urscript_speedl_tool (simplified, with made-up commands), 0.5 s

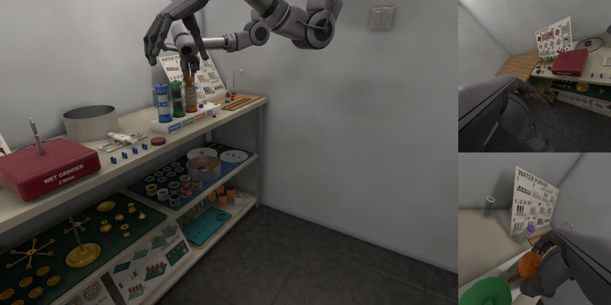R -197 238 1330, 0 100 0, 12 0 99, 56, tips 16 10 124, 24 81 125, 5 81 125, -12 42 57, -28 40 51. L -113 67 651, 0 100 0, 94 0 35, 96, tips 15 12 123, 26 -105 124, 5 -106 125, -16 -106 122, -40 -102 103. Base. Camera 1252, -1 42 91, 100 3 0

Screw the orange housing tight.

right: speedl(in_tool([0.000, 0.000, 0.000, 0.01, 0.00, -1.84]), a=5)
right: rq_move(63)
right: set_thumb([-0.002, -0.014, 0.000])
right: set_index([0.002, 0.017, 0.000])
right: set_middle([0.000, 0.019, 0.000])
right: set_ring([0.000, -0.004, 0.015])
right: set_little([0.001, -0.003, 0.011])
left: speedl(in_tool([0.000, 0.000, 0.000, 0.00, 0.00, 0.00]), a=5)
left: rq_move(0)
left: set_thumb([0.000, 0.000, 0.000])
left: set_index([0.000, 0.000, 0.000])
left: set_middle([0.000, 0.000, 0.000])
left: set_ring([0.000, 0.000, 0.000])
left: set_little([0.000, 0.000, 0.000])
set_base([0.000, 0.000, 0.000])
